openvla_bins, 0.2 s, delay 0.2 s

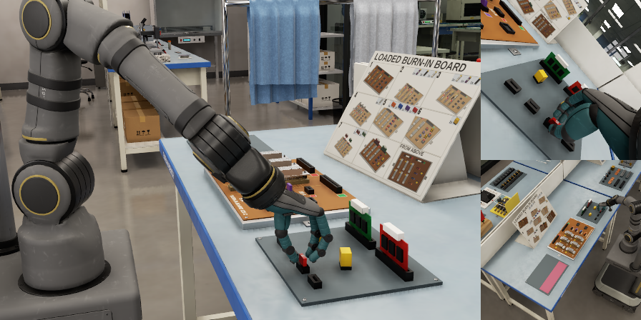R 92 139 828, 10 96 28, 96 -16 21, 13, tips 13 27 104, 18 52 105, 4 52 105. Base. Camera 1185, -3 -96 -26

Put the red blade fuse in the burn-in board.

128 128 128 128 128 128 15 128 131 128 128 125 128 128 126 128 128 128 128
